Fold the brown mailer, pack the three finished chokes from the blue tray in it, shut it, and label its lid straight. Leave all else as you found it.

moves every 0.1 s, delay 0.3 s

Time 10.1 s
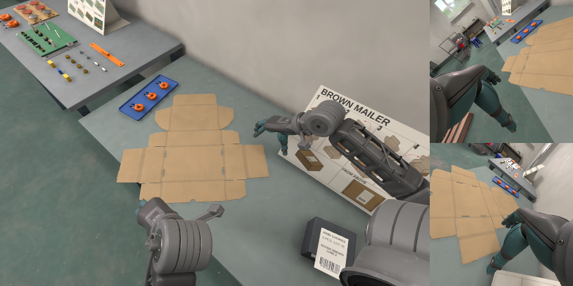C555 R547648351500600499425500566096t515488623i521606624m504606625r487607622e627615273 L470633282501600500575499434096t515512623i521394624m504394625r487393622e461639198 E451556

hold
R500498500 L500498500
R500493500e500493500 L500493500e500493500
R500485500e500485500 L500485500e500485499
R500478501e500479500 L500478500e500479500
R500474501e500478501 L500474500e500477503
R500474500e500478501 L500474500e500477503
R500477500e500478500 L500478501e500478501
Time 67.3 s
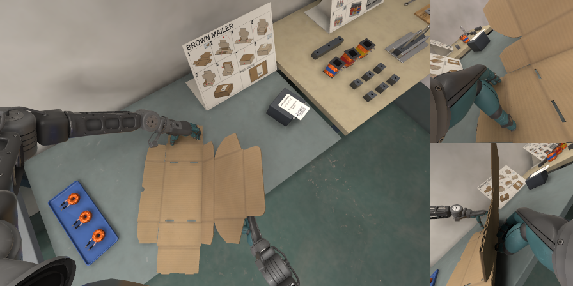C568 R510689257412527538540501592013t515533625i521561625m504561625r488561621e575630147 L468709335502600495403501475096t515510623i521396625m504393625r487395622e388601295 E526569

R511501490502515501500 L494511492
R505502496 Lm502518502
Lm502518502
R500501498500501500500 Lm501518502
Lm501518502
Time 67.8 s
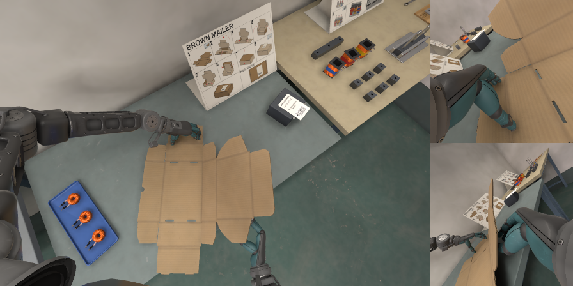C568 R518688251427518566567500574013t515533625i521561625m504561625r488561621e555627132 L468708335502600495403501475096t515510623i521396625m504393625r487395622e388601295 E526569

R499501498500500500500
Lm501518502
R499500498 Le502506498
Le500512492
Le499515489
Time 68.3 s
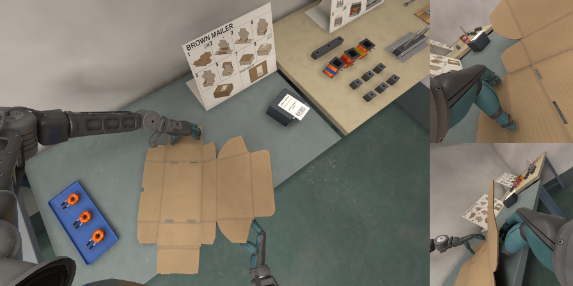C568 R518688251427518566567500574013t515533625i521561625m504561625r488561621e555628132 L468708335502600495403501475096t515510623i521396625m504395625r487395622e388601295 E526569

Le500516488
Lm501518503e501516488
Le501517487
L493511492e502518486
Le503519485
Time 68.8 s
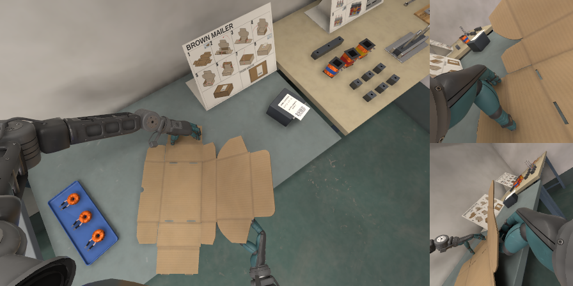C568 R518688251427518566567500574013t515533625i521561625m504561625r488561621e555628132 L468708335502600495403501475096t515510623i521396625m504396625r487395622e386608288 E526569

Le505519484
Lm501517502e506520483
Le507520483
Le509521482
Le511521482
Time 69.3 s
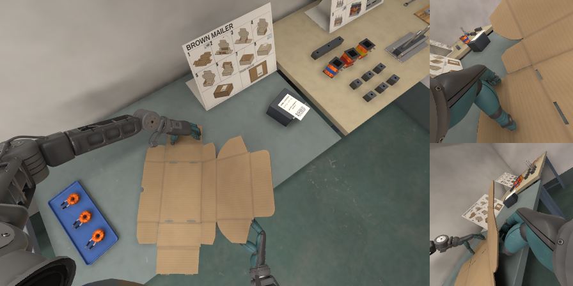C568 R518688251427518566567500574013t515533625i521561625m504561625r488561621e555628132 L468708335503600495403502475096t515510623i521396625m504396626r487395622e386616280 E526569

Le513521481
Le515521481
Le517521481
L493512492e520520481
Le522519481
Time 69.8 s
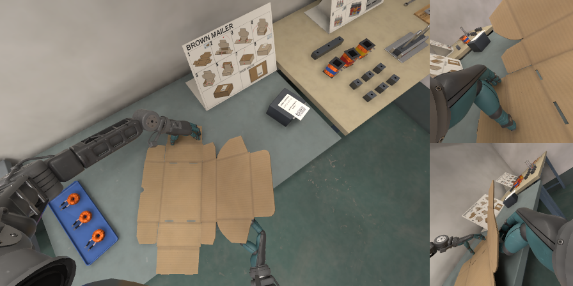C568 R518688251427518566567500574013t515533625i521561625m504561625r488561621e555627132 L468708335503600495403502475096t515510623i521396625m504396625r487395622e391627269 E526569

Le524519482
Le526518483
Lm500518501e529516484
Le531514485
Le532513487
